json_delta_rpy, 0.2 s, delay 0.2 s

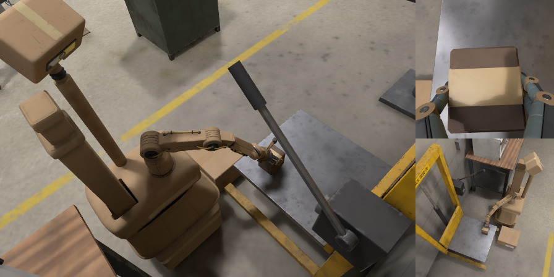R 515 -217 421, 57 3 -82, 4 -100 0, 82, tips 0 -48 122, 10 49 123, -10 48 123. Camera -92 -675 1619, 30 51 -80, 76 -64 -12

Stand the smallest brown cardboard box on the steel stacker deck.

{"arm": {"position": {"x": -0.9, "y": -0.3, "z": -4.6}, "grip": 0.63}}
